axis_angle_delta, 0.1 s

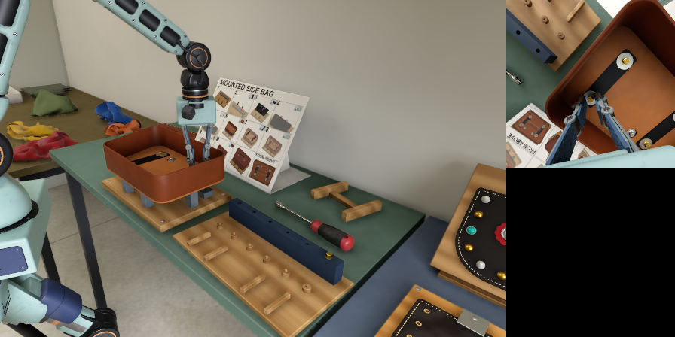R 471 93 106, 0 -1 -100, -98 19 0, 20. Base. Camera 276 -727 477, 36 84 -41, 92 -39 2

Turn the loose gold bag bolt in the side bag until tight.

position: 0.1 0.0 0.0; rotation: 0.00 0.00 1.00 26.6
base: 0.0 0.0 0.0
